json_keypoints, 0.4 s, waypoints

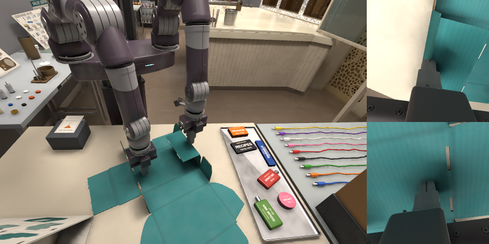R 432 -87 15, 0 0 -100, 1 -100 0, 0. L 435 113 92, 0 -1 -100, 1 -100 1, 0. Base. Camera 819 -175 581, -65 42 -64, 50 86 6
{"right": {"points": [431.6, -87.5, 134.8, 431.9, -77.0, 14.9, 432.1, -97.0, 14.8]}, "left": {"points": [435.1, 113.9, 212.3, 435.2, 102.6, 92.4, 435.1, 122.6, 92.1]}, "base": [0.0, 0.0, 0.000]}

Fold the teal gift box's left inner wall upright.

{"right": {"points": [432.0, -86.5, 126.1, 431.0, -74.5, 6.1, 431.3, -99.5, 6.2]}, "left": {"points": [436.3, 198.3, 189.6, 436.1, 188.0, 69.7, 435.9, 208.0, 69.6]}, "base": [0.1, 0.3, 0.000]}
